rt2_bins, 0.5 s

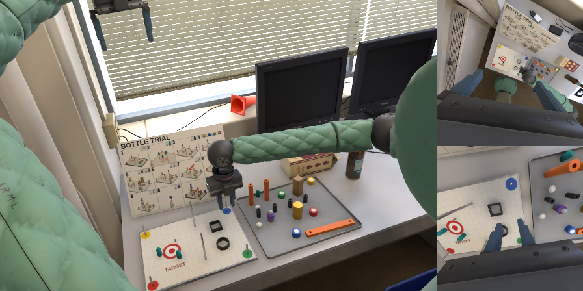R 762 -62 860, 1 1 -100, -13 -99 -1, 32. L 897 105 1414, 0 0 -100, 0 -100 0, 110. Base. Camera 67 251 1585, 77 -34 -54, -46 -88 -10

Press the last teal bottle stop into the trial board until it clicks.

0 164 44 140 128 128 128 181 128 127 128 128 128 128 0 128 128 128
